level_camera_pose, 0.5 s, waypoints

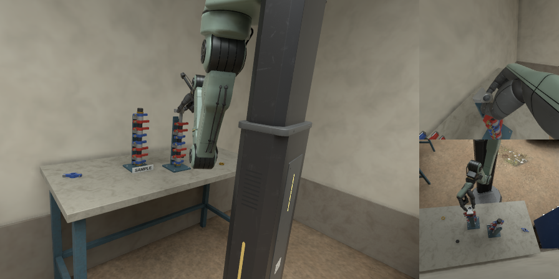R -138 127 1282, -62 71 34, 46 -2 89, 14, tips 20 33 148, 20 78 150, 9 54 76, -14 52 68. Base. Camera 1205, 2 21 98, 100 -9 0
R465532570438571534546498589014t500500500i500500500m500500500r500500500 B500500500

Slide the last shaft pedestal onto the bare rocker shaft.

R466542571438570534546498589000t504528491i504474491m500499501
